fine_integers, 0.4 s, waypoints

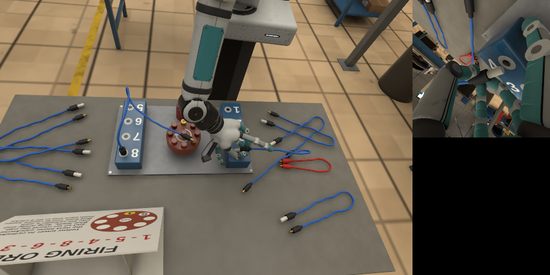R 545 50 902, 6 74 -67, -100 8 0, 17, tips 0 -17 147, 90 -29 145, 9 14 146, -9 13 146, -90 -29 145. Base. Camera 926 -144 1537, -54 9 -84, -2 99 12
54506,4994,90153,-16488,17849,7298,1701,0,-1701,14698,8970,-2895,14472,949,1411,14630,-906,1258,14621,-8965,-2893,14476,0,0,0

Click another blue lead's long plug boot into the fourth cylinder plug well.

54484,5034,89730,-16442,17782,7330,236,0,-541,14104,8984,-2907,14479,642,508,14214,-647,329,14131,-8981,-2905,14482,-3,2,1
